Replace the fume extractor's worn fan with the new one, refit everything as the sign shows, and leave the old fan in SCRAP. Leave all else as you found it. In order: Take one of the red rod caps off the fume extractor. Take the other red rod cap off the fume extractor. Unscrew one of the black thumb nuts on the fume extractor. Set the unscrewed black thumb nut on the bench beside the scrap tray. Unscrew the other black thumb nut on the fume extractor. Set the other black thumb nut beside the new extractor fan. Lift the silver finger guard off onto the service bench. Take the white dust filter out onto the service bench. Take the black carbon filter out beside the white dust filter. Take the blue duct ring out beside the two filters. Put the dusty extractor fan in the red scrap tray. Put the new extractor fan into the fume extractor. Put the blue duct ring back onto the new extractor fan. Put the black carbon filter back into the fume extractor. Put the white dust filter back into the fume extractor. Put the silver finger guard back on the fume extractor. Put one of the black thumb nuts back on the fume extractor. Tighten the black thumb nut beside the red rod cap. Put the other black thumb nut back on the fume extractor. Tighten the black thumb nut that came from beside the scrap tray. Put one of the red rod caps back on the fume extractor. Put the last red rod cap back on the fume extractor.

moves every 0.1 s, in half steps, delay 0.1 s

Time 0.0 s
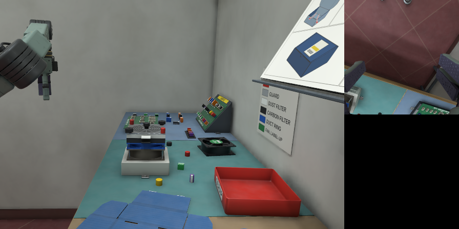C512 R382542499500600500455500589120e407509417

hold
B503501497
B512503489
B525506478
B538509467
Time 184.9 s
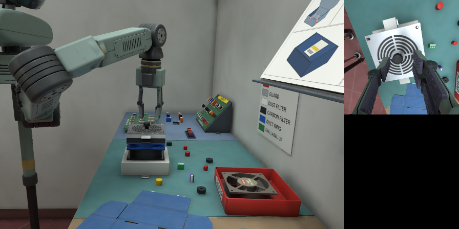C512 R485546463499600507598502482042e434511390

R606524525510536500500
R607530527503536500500
R600544527496534498500e567510546
R591562521492532499500e569530542
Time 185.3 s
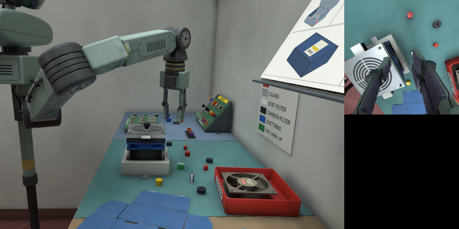C512 R506549468500599511591505459039e446510398

R583576520492530499500e563534541
R578580520493528500500
R578580520493526500500
R574578518493524500500
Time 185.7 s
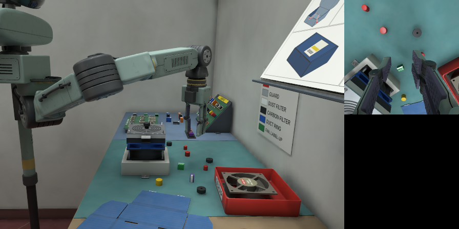C512 R523563473501600505580502440039e459515407

R559564514493520500500
R540546508496514501500
R519524506499508498500
hold
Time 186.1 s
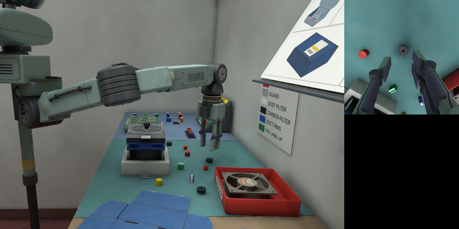C512 R536575476499600500571500430039e468520417

hold
hold
R502514499
R502528499
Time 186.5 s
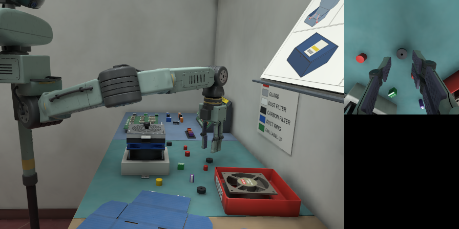C512 R537577476500600500570500428039e469521417

R500542500
R500546500
R500540500
R500526500
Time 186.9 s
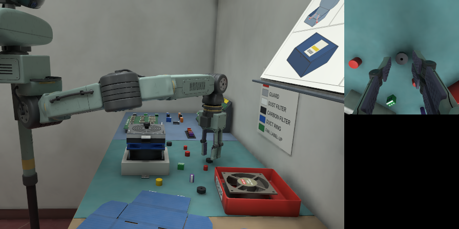C512 R537584476500600500570500429039e469524416

R500512500
R500504500
hold
R500500500500500500475
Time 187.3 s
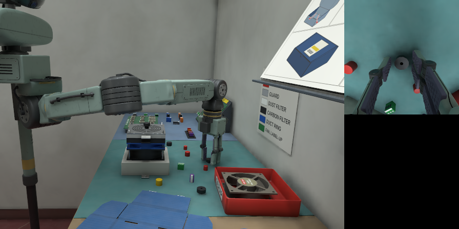C512 R537588476500600500570500429039e470526415

hold
hold
hold
hold
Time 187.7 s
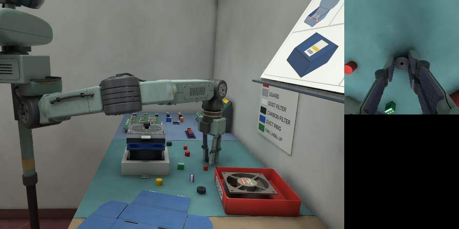C512 R537588476500600500570500429024e470526415

hold
hold
hold
hold
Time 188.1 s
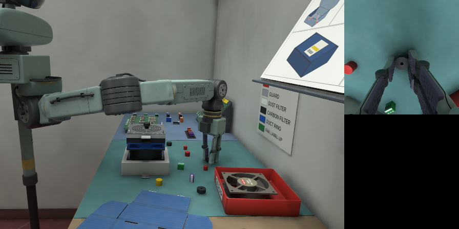C512 R537588476500600500570500429023e470526415

hold
R500482500
R498460501500496500500
R490434500500478500500
R478420501500456500500
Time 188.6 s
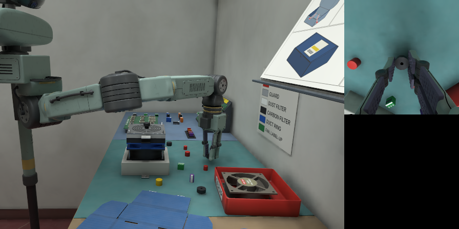C512 R537582476501600500572500430023e469524416

R466426500500430500500
R457446501500414503500
R452456502500404503500
R451458500498402501500
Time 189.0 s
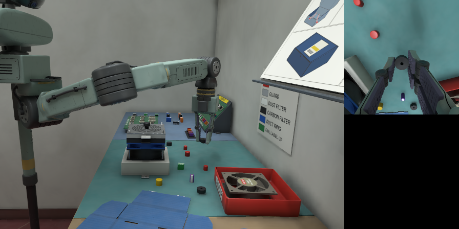C512 R529568476500600500597500476023e466519413

R451460500500402500500
R452460502500402500500
R454460501500402503500
R452458502498400501500
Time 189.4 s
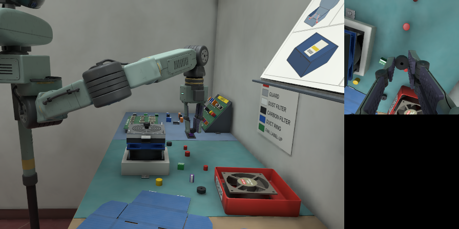C512 R519559477501600500589499546023e462519409

R454460501498402501500e482484488
R452462502498402501500e480480490
R451466500500404503500e485488489
R452472502501402502500e481484487
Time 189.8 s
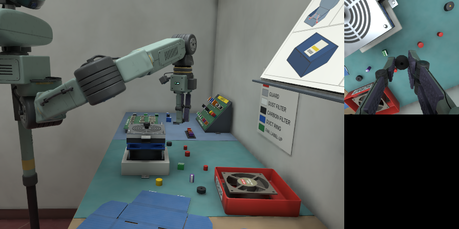C512 R509551477501600500536500593023e459516407

R454476501501402502500e485490489
R452480502498402501500e482488488
R454488501498404501500e487498489
R457496501500408500500e496516488
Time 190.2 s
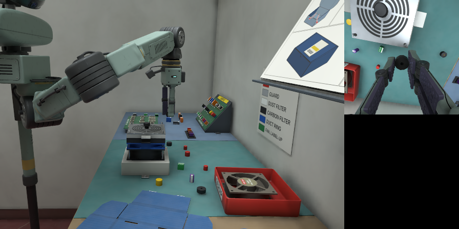C512 R499546477501600500467500594023e455514404

R471516501501438502500
R488530501500474503500
R497524500498492501500
hold
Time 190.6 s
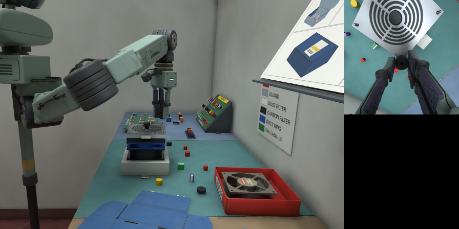C512 R493550477500600500434500575023e455518401

hold
R500500500
R500502500
R500508500
R500514500
